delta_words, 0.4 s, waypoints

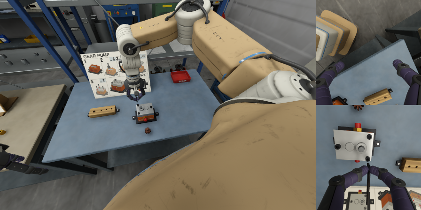R -119 447 391, -7 100 4, -97 -6 -23, 0, tips 0 -7 145, 0 8 146. L -430 408 58, 1 100 2, -95 0 32, 97, tips 0 57 146, 0 -56 146. Base. Head -41 52. Camera 599, 0 79 61, 100 0 0

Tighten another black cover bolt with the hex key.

R down 10 near 2 tipaway 3 cw 2t500523486i500463474 L right 0 tipaway 0 close 1t500500500i500500500 B500500500 E500500
